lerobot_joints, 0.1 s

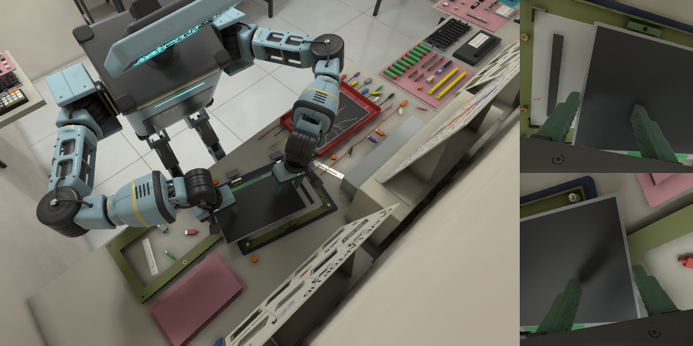R joints 123 30 -89 101 92 -82 80, 513 -77 72, 3 16 -99, -16 -97 -16, 61. L joints 132 33 -102 92 104 -76 48, 549 131 73, -3 -15 -99, -15 -98 15, 61. Torso joints 335. Base. Camera 880 -167 907, -44 27 -86, 57 82 -4
{"right_j1.pos": 122.7, "right_j2.pos": 29.7, "right_j3.pos": -89.1, "right_j4.pos": 101.0, "right_j5.pos": 92.3, "right_j6.pos": -82.0, "right_j7.pos": 80.4, "right_grip.pos": 56, "left_j1.pos": 132.1, "left_j2.pos": 32.7, "left_j3.pos": -102.4, "left_j4.pos": 92.5, "left_j5.pos": 104.4, "left_j6.pos": -76.2, "left_j7.pos": 48.2, "left_grip.pos": 56, "t1.pos": 335.1, "forward.pos": 0.0, "left.pos": 0.0, "turn_left.pos": 0.0}

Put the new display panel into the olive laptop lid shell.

{"right_j1.pos": 122.0, "right_j2.pos": 25.8, "right_j3.pos": -88.8, "right_j4.pos": 98.0, "right_j5.pos": 91.5, "right_j6.pos": -81.1, "right_j7.pos": 81.1, "right_grip.pos": 54, "left_j1.pos": 131.3, "left_j2.pos": 35.1, "left_j3.pos": -102.0, "left_j4.pos": 92.4, "left_j5.pos": 104.4, "left_j6.pos": -76.1, "left_j7.pos": 45.6, "left_grip.pos": 54, "t1.pos": 335.2, "forward.pos": 0.1, "left.pos": -0.2, "turn_left.pos": 0.0}
